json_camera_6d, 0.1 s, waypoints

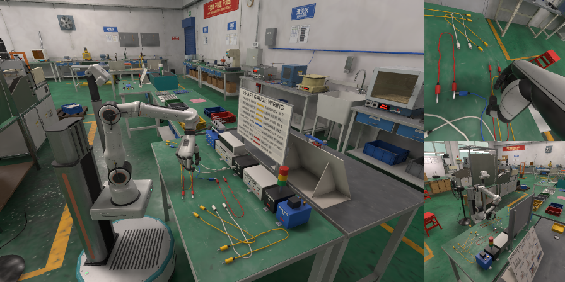R -95 155 1220, 21 83 52, -38 56 -74, 9, tips 25 45 154, 25 88 156, 9 61 105, -14 57 94, -30 55 85. Base. Camera 1554, 0 -91 -42
{"arm": {"position": [-0.095, 0.155, 1.220], "rotation": [0.902, 0.040, -0.430, -0.377, 0.559, -0.739], "gripper": 0.009, "thumb": [0.025, 0.045, 0.154], "index": [0.025, 0.088, 0.156], "middle": [0.009, 0.061, 0.105], "ring": [-0.014, 0.057, 0.094], "little": [-0.030, 0.055, 0.085]}, "base": [0.000, 0.000, 0.000]}

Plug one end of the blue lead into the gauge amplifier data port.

{"arm": {"position": [-0.096, 0.160, 1.227], "rotation": [0.922, 0.039, -0.385, -0.352, 0.494, -0.795], "gripper": 0.008, "thumb": [0.025, 0.045, 0.155], "index": [0.025, 0.088, 0.156], "middle": [0.009, 0.062, 0.105], "ring": [-0.014, 0.057, 0.094], "little": [-0.030, 0.055, 0.085]}, "base": [0.000, 0.001, 0.000]}
